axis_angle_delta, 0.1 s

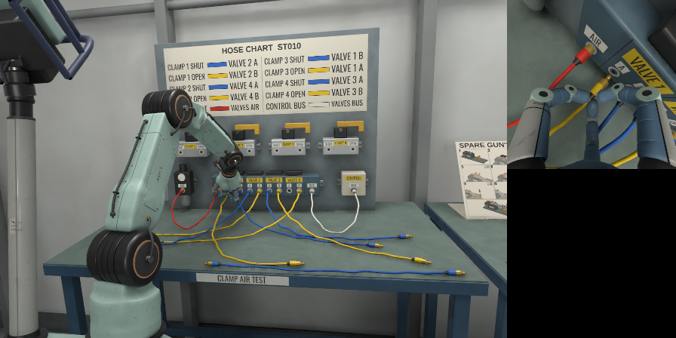R 619 -78 88, 60 20 -77, 29 -96 -3, 9, tips 0 -12 132, 15 9 130, -6 5 133. Base. Camera -706 -402 463, 97 16 -19, 15 -99 -4

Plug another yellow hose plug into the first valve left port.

position: 0.6 0.0 0.1; rotation: 0.00 0.00 1.00 0.5; gripper: 0.0; thumb: 0.0 0.2 -0.2; index: 0.1 0.0 0.0; middle: 0.3 -0.3 -0.3
base: 0.0 0.0 0.0
